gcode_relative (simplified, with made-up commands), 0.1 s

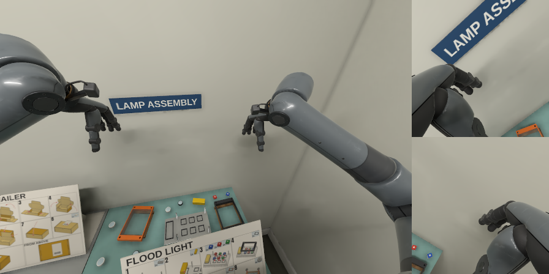R 550 -257 463, 0 0 -100, 100 0 0, 96, tips 17 -13 122, 29 106 123, 6 107 125, -18 107 121. L 541 229 524, 0 0 -100, -100 0 0, 96, tips 17 13 122, 29 -106 123, 6 -107 125, -18 -107 121. Base. Head -9 30. Camera 140 -13 731, 85 -13 -51, -15 -99 0

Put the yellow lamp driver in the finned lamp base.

T1 G91 G1 X-0.2 Y-0.3 Z0.3
T2 G91 G1 X0.5 Y-0.5 Z0.1
M100 (base) 1.4 0.0 0.6
